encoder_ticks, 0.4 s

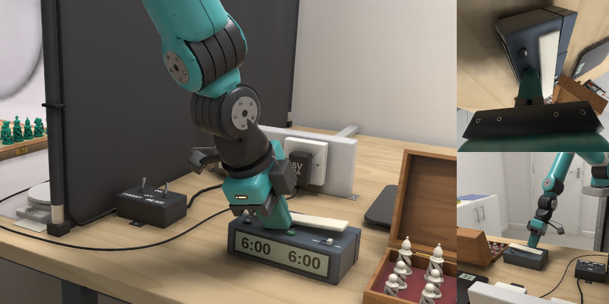R joints -21 60 94 1 -5 65, 776 101 69, 48 16 -86, 58 67 45, 0. Torso joints 703. Camera 501 -518 344, 30 92 -26, 95 -30 4
1813,2732,3123,2060,1992,2787,0,703

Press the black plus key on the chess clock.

1817,2712,3134,2058,2002,2783,0,702
